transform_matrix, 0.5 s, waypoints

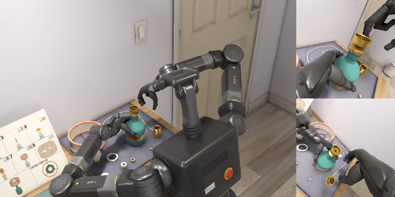R 462 -111 957, 0 0 -100, 97 23 0, 50, tips 15 14 124, 24 80 125, 6 79 125, -10 40 65, -22 39 59. L 484 -43 836, -40 -71 -58, -86 50 -2, 96, tips 15 11 124, 21 -107 122, 4 -101 126, -13 -102 123, -28 -100 104. Base. Camera -534 694 1910, 63 -51 -58, -65 -76 -3
right matrix: -0.232 0.973 -0.002 0.462 0.973 0.232 0.002 -0.111 0.002 -0.002 -1.000 0.957; gripper: 0.050; thumb: 0.015 0.014 0.124; index: 0.024 0.080 0.125; middle: 0.006 0.079 0.125; ring: -0.010 0.040 0.065; little: -0.022 0.039 0.059
left matrix: -0.302 -0.865 -0.401 0.484 -0.491 0.502 -0.712 -0.043 0.817 -0.018 -0.576 0.836; gripper: 0.096; thumb: 0.015 0.011 0.124; index: 0.021 -0.107 0.122; middle: 0.004 -0.101 0.126; ring: -0.013 -0.102 0.123; little: -0.028 -0.100 0.104
base: 0.000 0.000 0.000

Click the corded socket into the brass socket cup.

right matrix: -0.866 0.500 0.000 0.456 0.500 0.866 0.008 -0.134 0.004 0.007 -1.000 0.912; thumb: 0.016 0.014 0.124; middle: 0.006 0.080 0.126; ring: -0.010 0.040 0.066
left matrix: -0.296 -0.865 -0.406 0.484 -0.494 0.502 -0.709 -0.044 0.817 -0.009 -0.576 0.836; gripper: 0.084; thumb: 0.016 -0.002 0.127; index: 0.021 -0.106 0.122; middle: 0.003 -0.087 0.126; ring: -0.012 -0.100 0.123; little: -0.028 -0.101 0.105
